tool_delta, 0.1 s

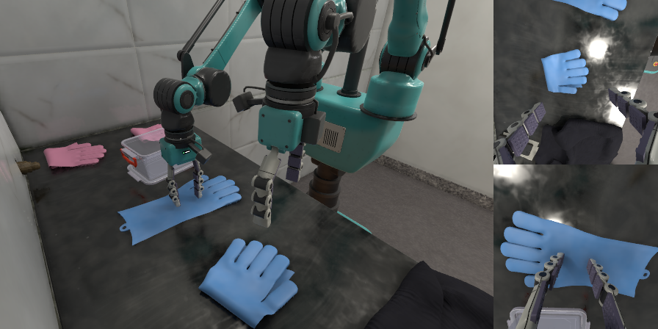R -146 419 535, 0 100 0, -80 0 -60, 48. L 57 268 333, 0 100 0, 48 0 88, 116. Camera 450, 1 52 85, 100 -2 0

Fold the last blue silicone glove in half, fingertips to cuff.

R499498505500501501500 L500500500
